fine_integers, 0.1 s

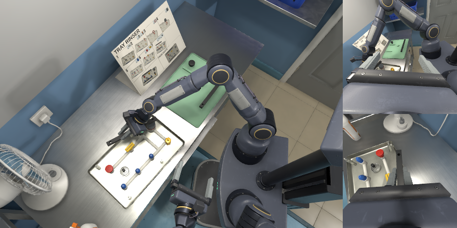R 657 -52 132, 55 50 -67, 67 -74 0, 17. L 321 99 376, -9 -94 -34, -92 21 -34, 110. Camera 390 261 1217, 6 -39 -92, -98 -20 2
65681,-5183,13153,-24533,-9512,-10885,1685,32107,9893,37633,11130,-18025,11912,11000

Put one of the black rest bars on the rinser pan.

68644,-612,12829,-23411,-11141,-10363,0,32104,9867,37637,11125,-18038,11907,11000
